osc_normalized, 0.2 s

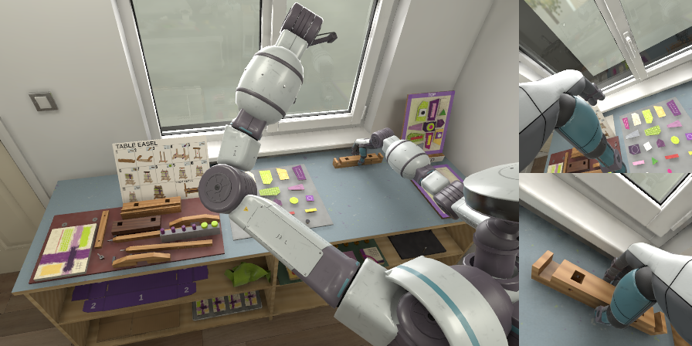R 967 -467 38, 1 1 -100, 97 -24 0, 43, tips 22 30 153, 30 92 154, 6 95 154. L 786 139 652, 0 0 -100, -100 0 0, 119, tips 21 14 152, 30 -130 154, 6 -130 154. Base. Camera -36 579 1112, 68 -31 -67, -39 -92 2

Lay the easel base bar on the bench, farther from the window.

[0.000, 0.000, 0.000, 0.000, 0.000, 0.000, 0.32, 0.001, 0.016, 0.000, 0.000, 0.012, -0.003, 0.000, 0.000, 0.000, 0.000, 0.000, 0.000, 0.000, 0.000, 0.000, -1.00, 0.000, 0.000, 0.000, 0.000, 0.000, 0.000, 0.000, 0.000, 0.000, 0.000, 0.000, 0.000]
